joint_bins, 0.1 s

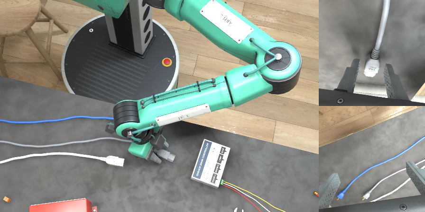R joints 110 33 -84 108 -68 100 -102, 492 -100 231, 0 0 -100, 0 100 0, 110. L joints 118 67 -126 124 78 -96 145, 458 427 32, -1 42 -91, -100 -2 0, 41. Torso joints 487. Camera 700 534 1086, -33 -15 -93, -43 90 0

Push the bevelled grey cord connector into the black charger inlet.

128 128 128 128 128 128 128 255 126 129 127 127 126 130 128 94 128
